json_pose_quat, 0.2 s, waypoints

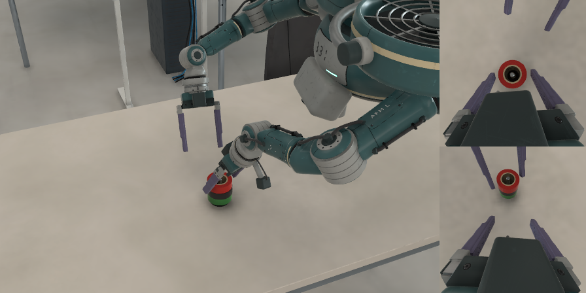R 330 -223 87, 10 56 -82, 98 -18 0, 80. L 329 -96 67, 17 -47 -87, -94 -35 0, 80. Camera 700 816 918, -30 -74 -60, -93 37 0
{"right": {"position": [0.330, -0.223, 0.087], "rotation": [0.192, -0.732, -0.612, -0.230], "gripper": 0.080}, "left": {"position": [0.329, -0.096, 0.067], "rotation": [0.149, 0.792, -0.552, 0.213], "gripper": 0.080}}

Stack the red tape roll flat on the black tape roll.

{"left": {"position": [0.319, -0.068, 0.083]}}
